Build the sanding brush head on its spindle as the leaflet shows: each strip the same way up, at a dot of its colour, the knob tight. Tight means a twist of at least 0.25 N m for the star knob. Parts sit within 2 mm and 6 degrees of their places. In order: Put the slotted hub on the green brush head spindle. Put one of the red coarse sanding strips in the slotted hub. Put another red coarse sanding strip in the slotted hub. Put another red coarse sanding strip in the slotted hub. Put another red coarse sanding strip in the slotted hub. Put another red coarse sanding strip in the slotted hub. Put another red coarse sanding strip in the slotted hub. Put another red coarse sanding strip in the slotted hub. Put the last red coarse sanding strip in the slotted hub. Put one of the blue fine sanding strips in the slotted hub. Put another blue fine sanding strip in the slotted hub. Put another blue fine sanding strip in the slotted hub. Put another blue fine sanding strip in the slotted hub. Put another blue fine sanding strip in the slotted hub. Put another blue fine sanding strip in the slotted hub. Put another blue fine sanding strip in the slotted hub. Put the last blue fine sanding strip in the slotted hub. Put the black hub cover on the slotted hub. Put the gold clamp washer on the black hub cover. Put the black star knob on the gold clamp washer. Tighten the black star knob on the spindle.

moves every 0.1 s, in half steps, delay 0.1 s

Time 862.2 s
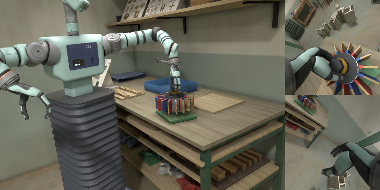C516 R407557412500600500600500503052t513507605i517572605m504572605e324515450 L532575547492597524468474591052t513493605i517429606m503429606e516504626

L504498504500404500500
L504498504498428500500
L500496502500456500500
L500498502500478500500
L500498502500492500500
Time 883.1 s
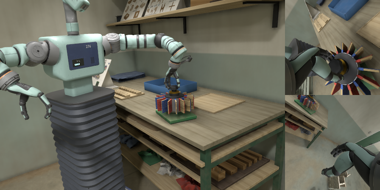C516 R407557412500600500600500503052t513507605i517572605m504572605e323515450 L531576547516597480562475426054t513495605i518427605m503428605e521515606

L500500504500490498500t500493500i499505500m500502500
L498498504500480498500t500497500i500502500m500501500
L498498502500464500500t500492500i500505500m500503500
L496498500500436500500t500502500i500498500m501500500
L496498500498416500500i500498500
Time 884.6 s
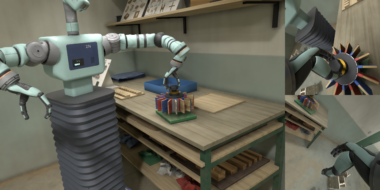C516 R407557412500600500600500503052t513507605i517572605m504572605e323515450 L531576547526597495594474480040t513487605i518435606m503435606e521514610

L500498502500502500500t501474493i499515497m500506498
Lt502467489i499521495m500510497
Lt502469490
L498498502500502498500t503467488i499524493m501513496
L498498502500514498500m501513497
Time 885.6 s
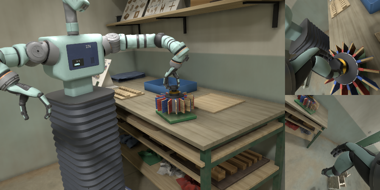C516 R407557412500600501600500503052t513507605i517572605m504572605e323515450 L531576547522597487585474454035t520484604i516435605m502438605e521515608

L502496506500526498500t492468489
L502498508500518498500
L500498504500498500500t489468489
hold
Lt488468489
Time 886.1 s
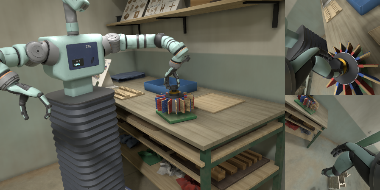C516 R407557412500600500600500503052t513507605i517572605m504572605e323515450 L531576547521597485581475447035t520484604i516435605m502438605e521515607

hold
hold
Lt490472491i501520495m501508498
Lt495488498i501508499m501504499
Lt501500500i500499500m500499500
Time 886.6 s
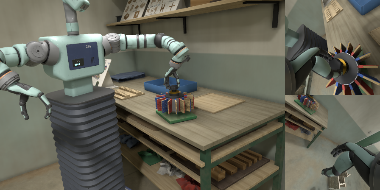C516 R407557412500600500600500503052t513507605i517572605m504572605e323515450 L531576547521597486581475448036t518485605i516435605m502437605e521515607

Lt501501500i500499500
Lt500501500i500498500m500498500
Lt499501500i500498500m500498500
Lt499504500i500496500m500495500
Lt496509499i500492500m501491500
Lt495507499i501494500m501493500
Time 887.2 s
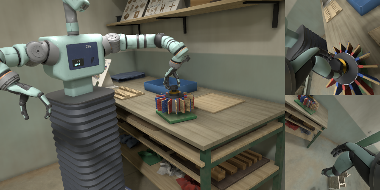C516 R407557412500600500600500503052t513507605i517572605m504572605e323515450 L531576547521597485581474447045t519489605i516431605m502433605e521515607

Lt495504500i501498500m501497500
Lt497500500i501501500
Li501502500
Lt499499500
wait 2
L500488502
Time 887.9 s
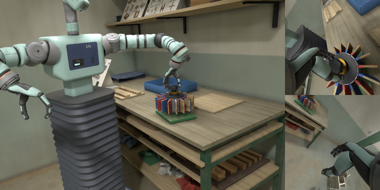C516 R407557412500600500600500503052t513507605i517572605m504572605e323515450 L531576547521597485580474447053t513494604i518428605m503428605e521515607

L500474502
L498454502
L496436502500498500500
L484428497502486502500
L470428491504472506500
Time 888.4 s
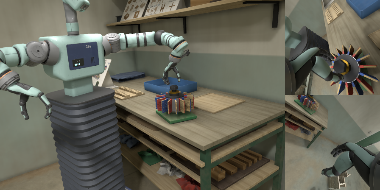C516 R407557412500600500600500503052t513507605i517572605m504572605e323515450 L530565547522597486582474448053t513494604i518428605m503428605e521507608

L456440487504458510500
L447456482504446514500
L441464480503440516500
L439468482503438516500
L439468482499438516500
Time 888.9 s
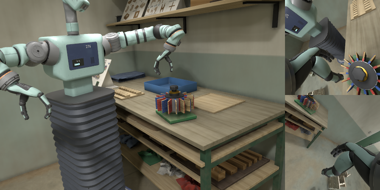C516 R407557412500600500600500503052t513507605i517572605m504572605e323515450 L517552542515599498598485491053t513494604i518428605m503428605e520500609

L441468482497440516500
L448472486498448514500
L456478489496456512500
L468484491496468510500
L482490495496482506500
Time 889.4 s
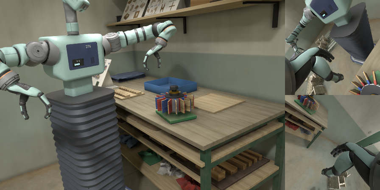C516 R407557412500600500600500503052t513507605i517572605m504572605e324515450 L502545538503600501592497539053t513494604i518428605m503428605e519498616

L492494500498492502500
hold
hold
hold
hold
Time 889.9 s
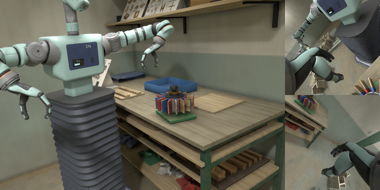C516 R407557412500600500600500503052t513507605i517572605m504572605e324515450 L501544537501600500590499544053t513494604i518428605m503428605e518498617

hold
hold
hold
hold
hold
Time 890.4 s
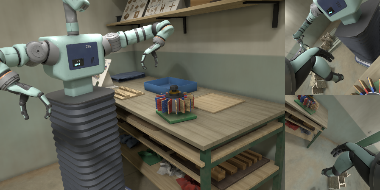C516 R407557412500600500600500503052t513507605i517572605m504572605e324515450 L501544537501600500590499544053t513494604i518428605m503428605e518498617

L498498502
done
